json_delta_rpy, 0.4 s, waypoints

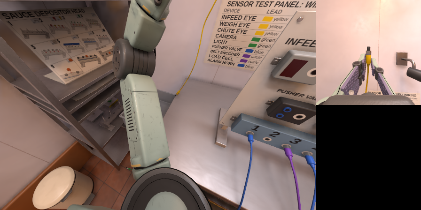R 693 -116 1580, 92 -21 33, -24 -97 3, 13. Base. Head 10 45. Camera 236 14 1314, 70 12 -71, 17 -99 0

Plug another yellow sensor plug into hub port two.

{"arm": {"position": {"x": 5.8, "y": -1.7, "z": 26.2}, "rotation": {"roll": 0.3, "pitch": -4.5, "yaw": 0.0}, "grip": 0.00}, "head": {"pan": -0.1, "tilt": -0.1}}
